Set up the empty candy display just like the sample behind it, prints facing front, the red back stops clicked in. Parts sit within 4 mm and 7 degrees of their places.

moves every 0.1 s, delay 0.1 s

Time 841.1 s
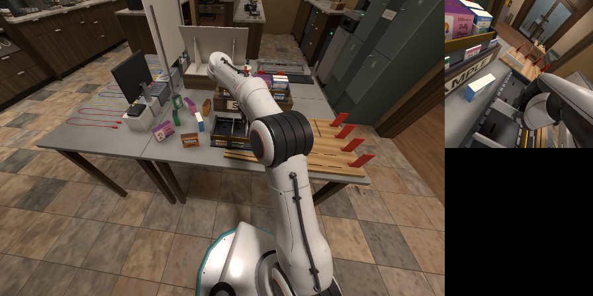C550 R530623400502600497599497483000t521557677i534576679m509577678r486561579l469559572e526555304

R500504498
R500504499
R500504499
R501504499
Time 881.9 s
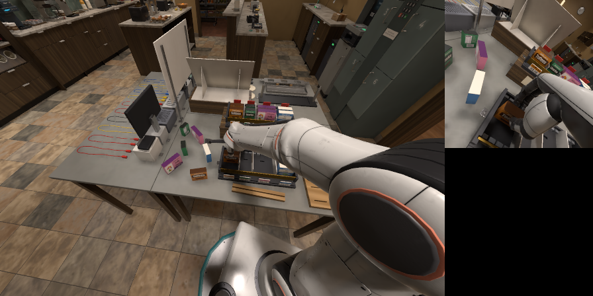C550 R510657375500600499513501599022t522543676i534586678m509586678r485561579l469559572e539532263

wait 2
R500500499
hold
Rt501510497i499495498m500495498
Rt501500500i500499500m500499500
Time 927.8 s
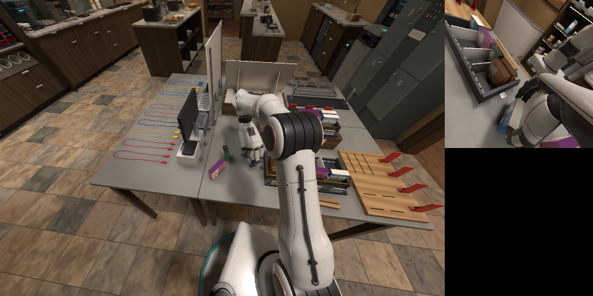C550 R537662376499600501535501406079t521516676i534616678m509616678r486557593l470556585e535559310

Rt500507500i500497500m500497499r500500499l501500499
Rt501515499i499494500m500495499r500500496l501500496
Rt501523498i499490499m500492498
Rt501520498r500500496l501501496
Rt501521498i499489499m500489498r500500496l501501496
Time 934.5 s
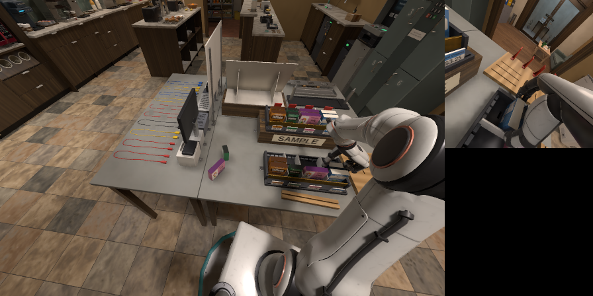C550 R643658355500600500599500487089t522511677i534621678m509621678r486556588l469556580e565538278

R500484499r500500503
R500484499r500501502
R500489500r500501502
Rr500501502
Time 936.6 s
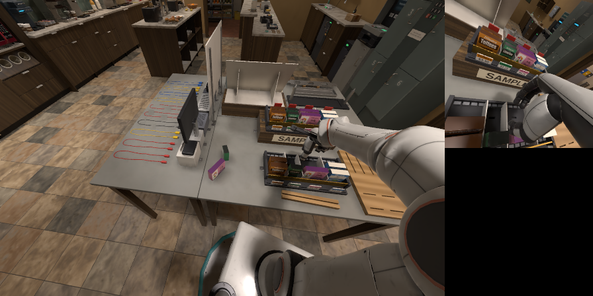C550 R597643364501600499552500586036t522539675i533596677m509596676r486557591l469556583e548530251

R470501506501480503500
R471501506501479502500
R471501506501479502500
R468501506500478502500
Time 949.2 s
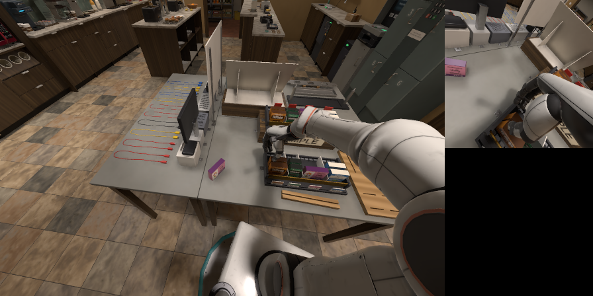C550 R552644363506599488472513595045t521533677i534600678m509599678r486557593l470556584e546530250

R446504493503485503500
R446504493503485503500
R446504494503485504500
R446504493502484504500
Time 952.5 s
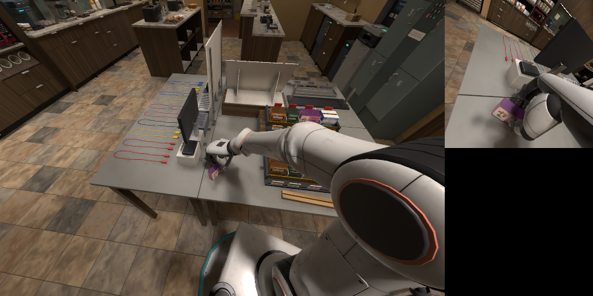C550 R491662357500600500423500563029t521541677i534592678m509591678r486557593l470556584e540532264

Rt500504500i500495500m500495500
Rt500499500i500499500m500499500
Rt501507498i499497499m500497498r500500499l500500499
Rt501515496i499494498m500494497r500500496l500500496
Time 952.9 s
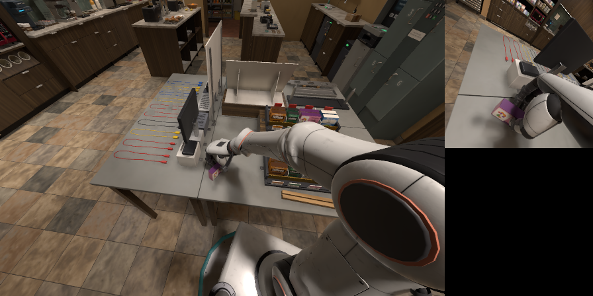C550 R491662357500600500423500563026t521541677i534589678m509588678r486557593l470556584e540532264

Rt502521494i498491497m500492496l501500496
Rr500500496l501501496
Ri498490497m499490496r500500496l501501496
Rr500500496
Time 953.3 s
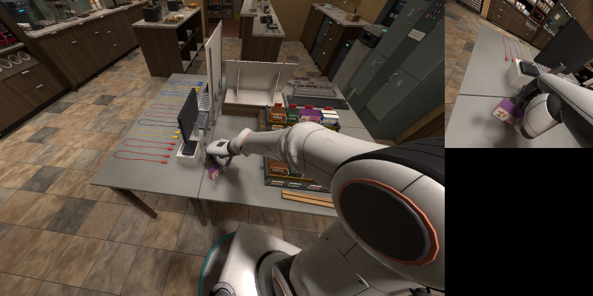C550 R491662357500600500423500563023t522544676i533588678m509588677r486557589l470556580e540532264

Ri499490497r500501496l500501497
Rm500491497r500501496l500501497
R501497499
R501490499r499501496l500501497
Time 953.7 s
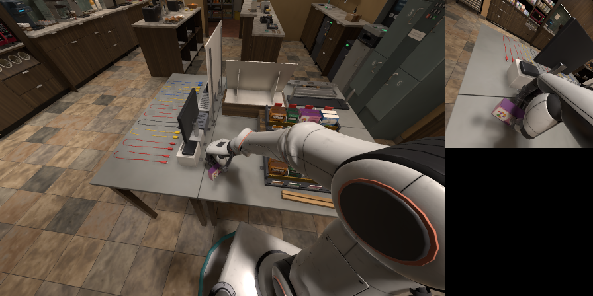C550 R491662357500600500423500563022t522544676i534588678m509588678r486558584l470558575e540532264

R501481500500501500500
R504470500500502500500
R510461500500502500500r500502499l500501499
R522458501499505499500
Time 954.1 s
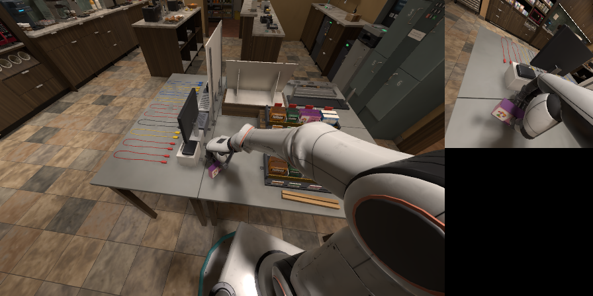C550 R492652357500600500424500565022t522544676i534588678m509588678r486558581l469559573e543530255

R533462502498508499500
R543471502498510498500r499502499
R549481502498511497500
R553489503497512497500
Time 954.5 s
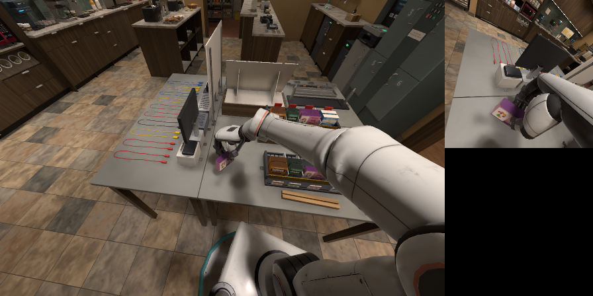C550 R507638358501600499432501574022t522544676i534588678m509588678r486560580l469560572e545529245

R554494503497512498500
R554496503497512498500
R555497503497512497500
R555497503497512497500
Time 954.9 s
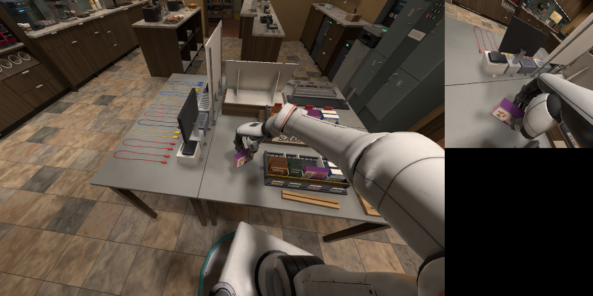C550 R530635359502600495447505585022t522544676i534588678m509588678r485561580l469560572e545529243

R554498503497512497500
R554498503497513497500
R555498503497513497500
R555498502496512497500
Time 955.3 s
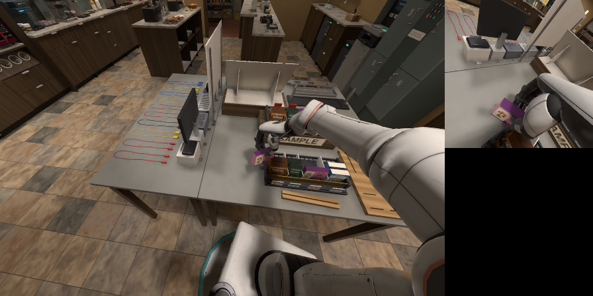C550 R553634360502600490464510593022t522544676i534588678m509588678r485561580l469560572e546529245

R555497503496512498500
R555497503497512498500
R555498503497513498500
R555498502497513498500
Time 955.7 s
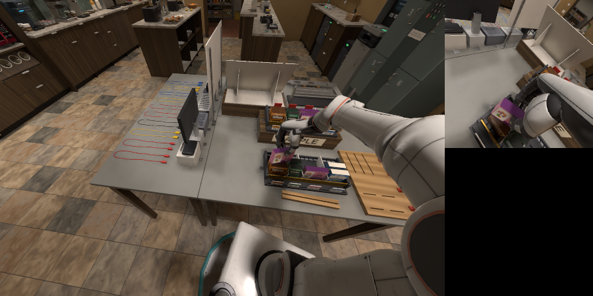C550 R576633361501599485482515597022t522544676i534588678m509588678r485561580l469560572e549530252

R554498503497512498500
R555499503497512498500
R554500503497512498500
R549501502497511498500
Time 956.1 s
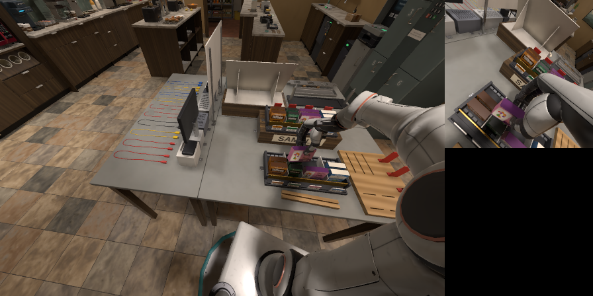C550 R599633363498598481500519598022t522544676i534588678m509588678r485561580l469560572e555531261

R541503501498509499500
R530506501499507499500
R521507500499505499500
R510505500
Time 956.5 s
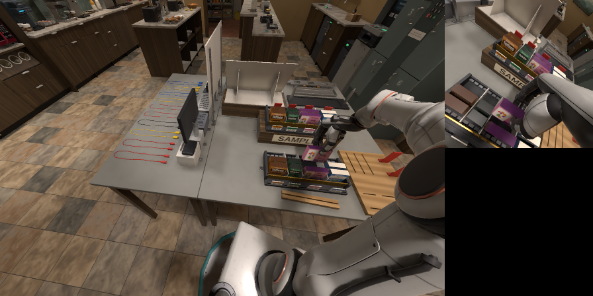C550 R615635363495597478512522597022t522544676i534588678m509588678r485561580l469560572e561534266

R503501499
hold
hold
R499499499500500499500
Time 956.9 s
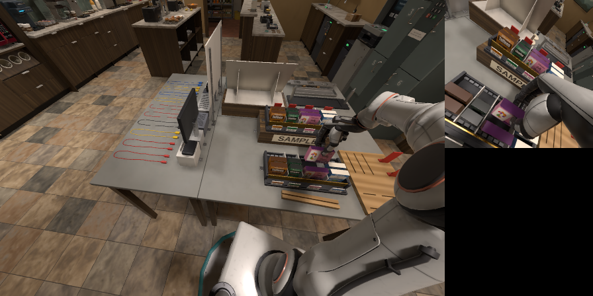C550 R617636363496597478514523596022t522544676i534588678m509588678r485561580l469560572e561534267

hold
R499501498500500499500
R499504497500500498500
R499511497500501498500
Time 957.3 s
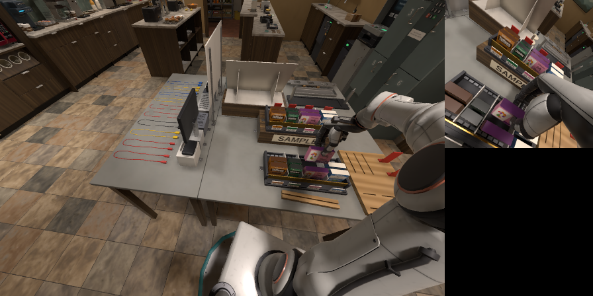C550 R617636363497597478514523596022t522544676i534588678m509588678r485561580l469560572e561533266

R500520498
R500527499
R500530499
R500528499
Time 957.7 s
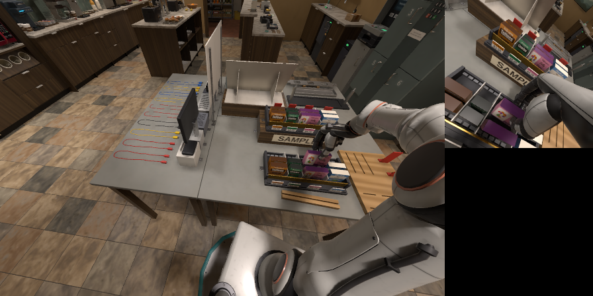C550 R617646363498597477515523596022t522544676i534588678m509588678r485561580l469560572e563535269

R500524498
R500519499
R500513499t500518495
R499508499
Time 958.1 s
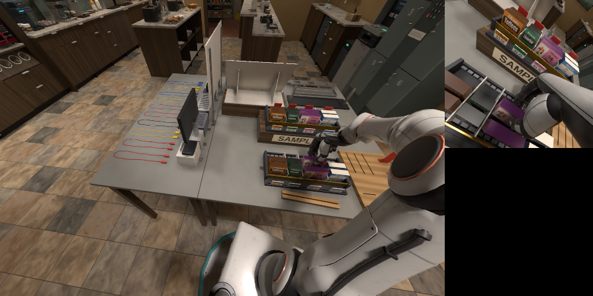C550 R617657363498597477515523596022t522544676i534588678m509588678r485561580l469560572e565536272

hold
hold
R500499499
hold
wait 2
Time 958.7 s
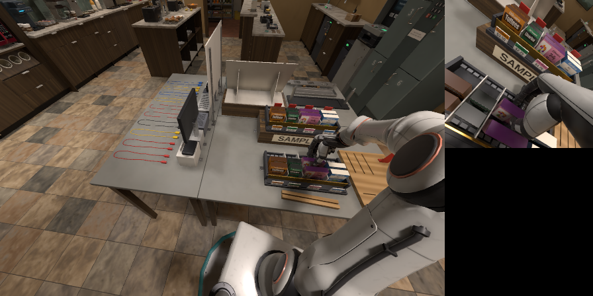C550 R617658363498597478515522596023t521543676i534588678m509588678r485561580l469560572e565536272

Rt501516496i499492498m499492497
Rt501507498i500497499m500496498
Rt500499500i500501500m500501500
Rt500499500
Rt500499500i500502500m500502500
Rt500498500i500502500m500502500
Rt500496500i500505500m500505500r501500501l500500501
Rt500496500m500505500r501499502l499500504
Rr501497508l500497507
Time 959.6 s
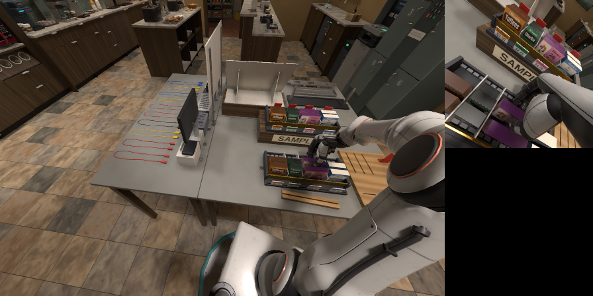C550 R617658363498597478515522596034t521538677i534594678m509594678r486561581l468560574e565536272

Rr500498506l501496508
Rr500496506l502497506
R500497499r500497505l501500502
R500494499r500498504l501500502
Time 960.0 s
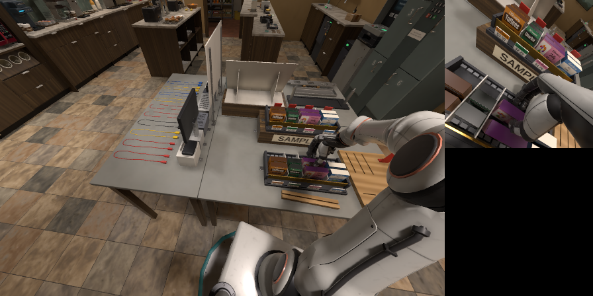C550 R617657363498597478515522596036t521538676i534594678m509595678r487556589l469556582e565536272

R500491499l501500502
R499490499r499501502
R499489499l500500502
R500488499r500501502
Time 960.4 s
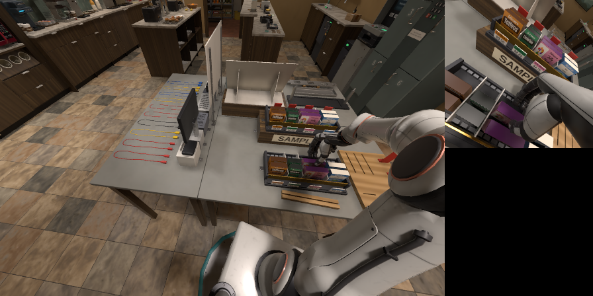C550 R617653363499597478515522596036t521537676i534594678m509595678r486556592l470556584e564535271

R500490499t500501500r500501502
hold
hold
hold
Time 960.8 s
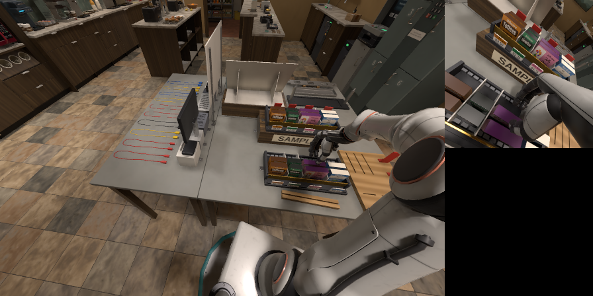C550 R617651363499597478515522596035t521538676i534594678m509595678r486557594l469556585e563535270

hold
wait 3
R499492499t500504500i500496500m500495500
R499483499i500495500
R498473500t500504500i500495500m500495500
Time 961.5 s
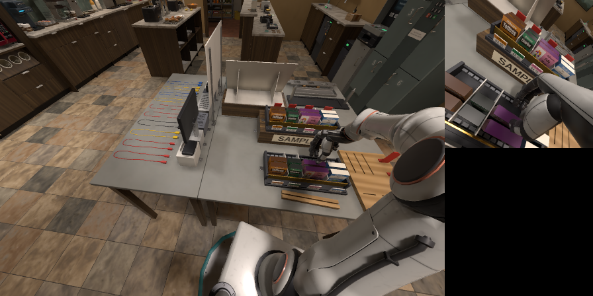C550 R616648363499597478515522596029t521541676i534591678m509591678r486557594l469556585e562535269

R495469500t500504500i500495500m500495500
R493472501
R491481500t500504500
R494490500i499498499m500498499r500500499
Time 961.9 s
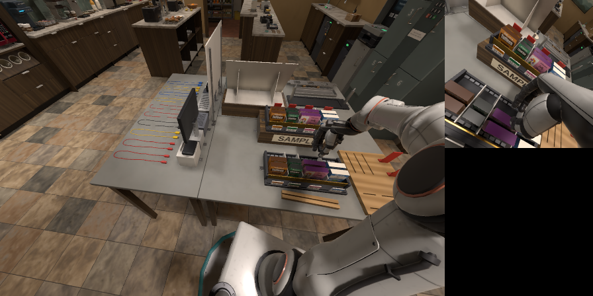C550 R614637363499598478515522596020t521545676i534587678m509587678r486557594l469556585e559533265

Rt501508498i499495499m500496498r500501497l501500497
Rt500501500i500499500m500499500r500501500l501500500
Ri500501501m500501501r500500501
R500499499
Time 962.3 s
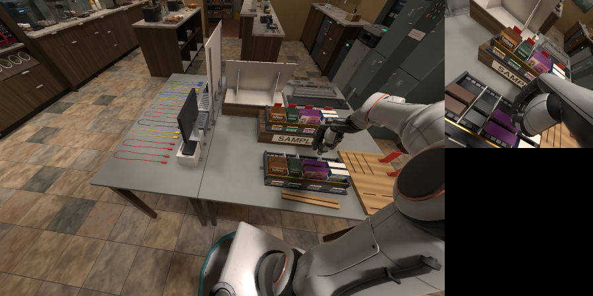C550 R613636363499597478515522596015t522549676i534584678m509585678r486558593l470556584e559533265

B500496500
Rt500499500 B501488500
B501480500
B501472500
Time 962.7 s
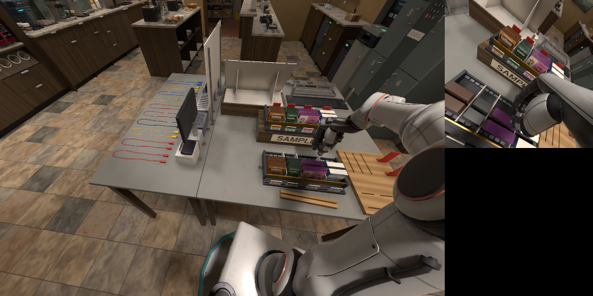C550 R613636363499597477515522596017t521547676i533586678m509586678r486557594l470556585e559533264

B502464500
B502457500
B503451500
B503445500
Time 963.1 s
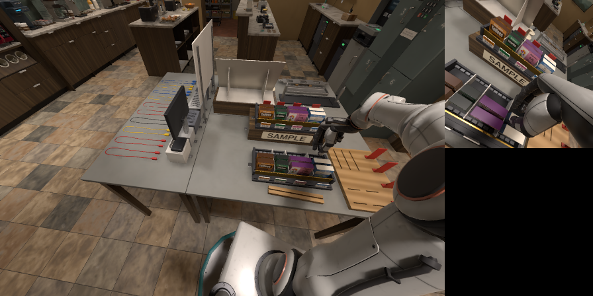C550 R614636363499597477515522596017t521547676i533586678m509586678r486557594l470556585e559533265

B503440500
B503436500
B504432500
B504431500
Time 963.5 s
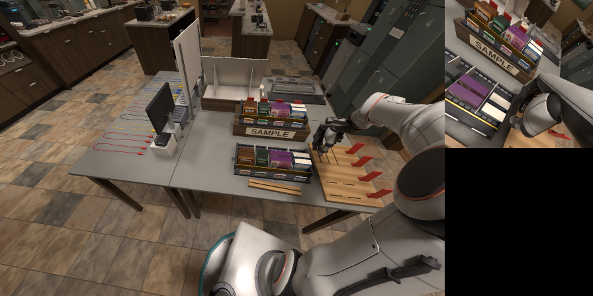C550 R613636363499597478515522596017t521547676i533586678m509586678r486557594l470556585e559533265

B504430500
B503429500
B503429500
B504432500
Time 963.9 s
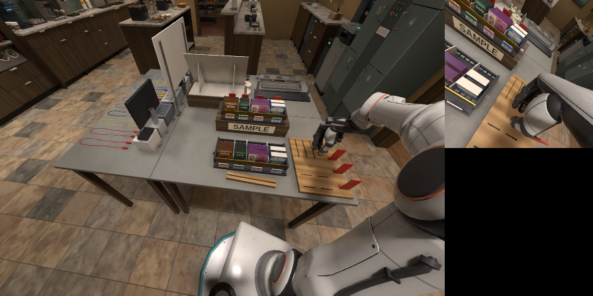C550 R613636363498597478515522596017t521547676i533586678m509586678r486557594l470556585e559533265

B504435500
B503438500
B502443500
B502450500
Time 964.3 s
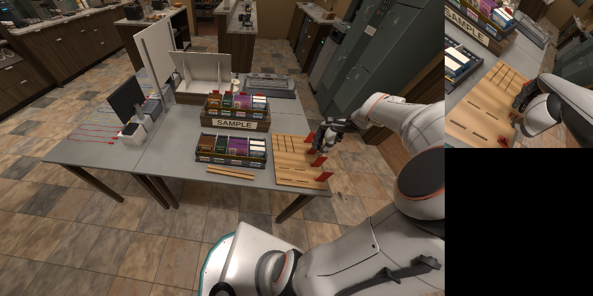C550 R613636363498597478515522596017t521547676i533586678m509586678r486557594l470556585e558533265

B503456500
B503462500
B502469500
B501477500
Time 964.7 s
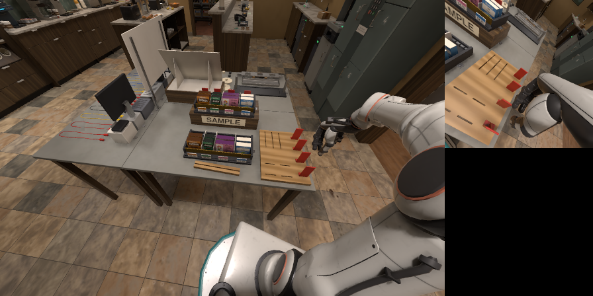C550 R613636363498597478515522596017t521547676i533586678m509586678r486557594l470556585e558533265

B500485500
hold
hold
hold
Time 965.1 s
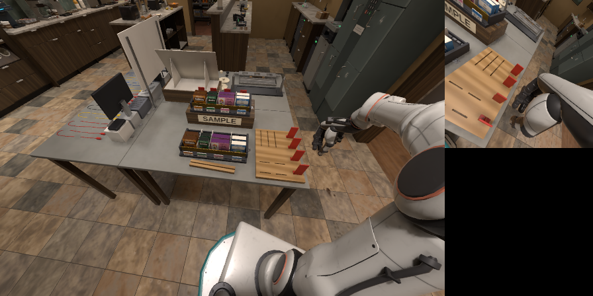C550 R613636363498597478515522596017t521547676i533586678m509586678r486557594l470556585e559533265

hold
hold
R495500495503500500500
R490501489506500500500
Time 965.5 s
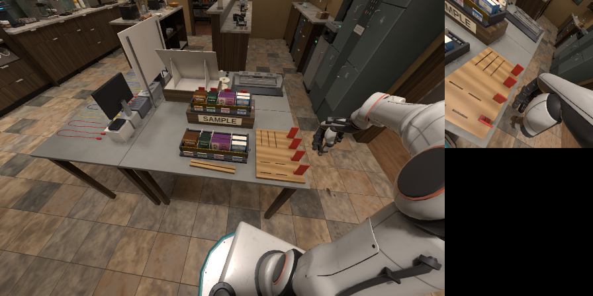C550 R612636363498598479515521597017t521547676i533586678m509586678r486557594l470556585e558532263

R483503482510499499500
R478505477512499499500
R476508476513500499500
R478510477513500499500
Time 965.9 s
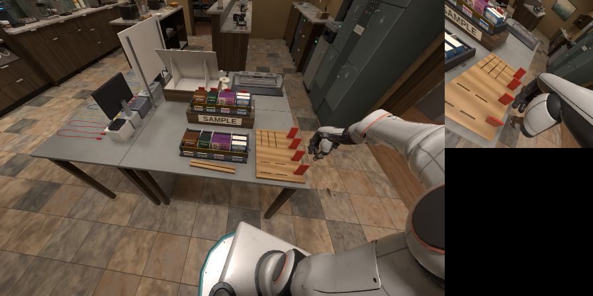C550 R604639355500600496514504599018t521547676i533586678m509586678r486557594l470556585e549530250

R485513483509500500500
R491513489505500500500
R496509496
hold
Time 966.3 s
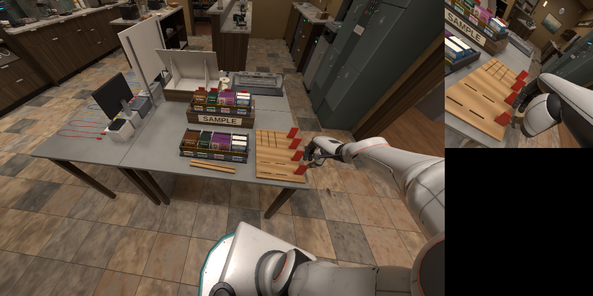C550 R599644351502600506514494599018t521547676i533586678m509586678r486557594l470556585e544529244

hold
hold
R500504500501499501500
R500509500
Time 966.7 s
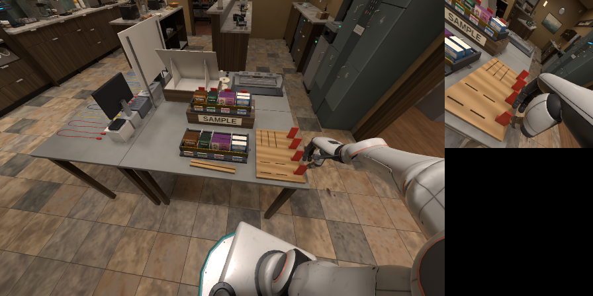C550 R599645351501600506513494599018t521547676i533586678m509586678r486557594l470556585e545529245

R500514500501499501500
R500515500
R500513499
R500509499
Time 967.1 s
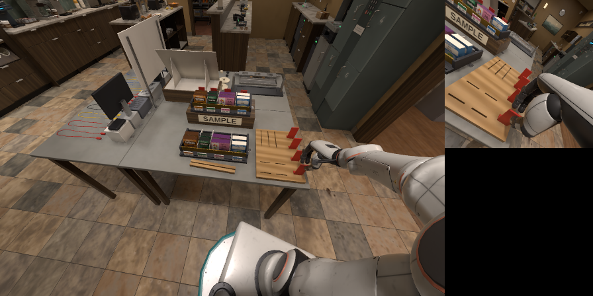C550 R599651351500600506512494599018t521547676i533586678m509586678r486557594l470556585e548530248

R500504499
hold
hold
hold
Rt500504500i500494500m500495500
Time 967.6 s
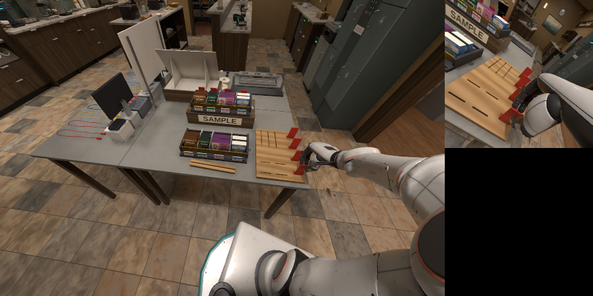C550 R599652351500600507513493599018t521547676i533586678m509586678r486557594l470556585e548530249

hold
Ri500494500m500494500
Rt500504501i500494500m500494500
Ri500494500m500495500
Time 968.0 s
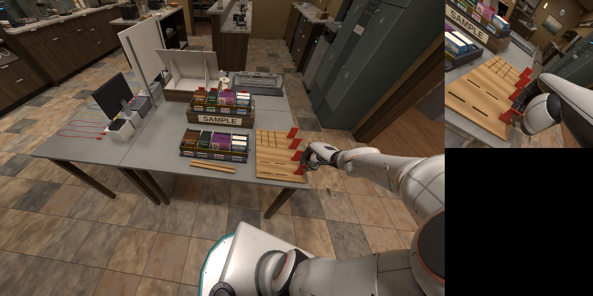C550 R599652351500600507513493599007t522551677i533579679m509579678r486557594l470556585e548530249

Rt500504500i500494500m500494500
Ri500498499m500499499
Rt500508497i499496498m500498498r500500498l500500499
Rt501514495i499494497m500496497r500500496l500500496
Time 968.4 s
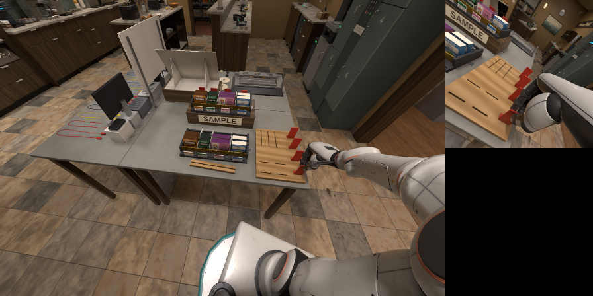C550 R599652351500600507513493599002t521553677i534575678m509577678r486557593l470556584e548530249

Rt502516494i498492497m499493496r500500496l501500496
Rr500500496l501501496
Rm499492497r500500496l501501496
Rm500493497r500500496
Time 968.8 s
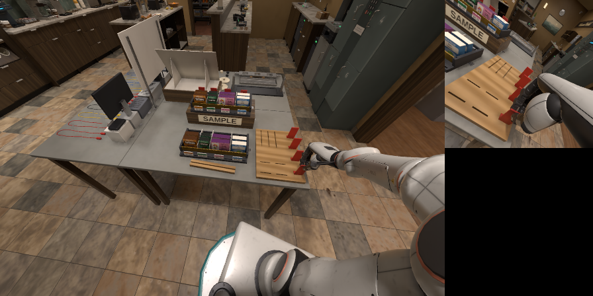C550 R599652351500600507513493599000t521554676i534575678m509576677r486557588l470557579e548530249

Rr500501496l500501497
Rr500501496l500501497
R500495500
R500487500r499501496l500501497
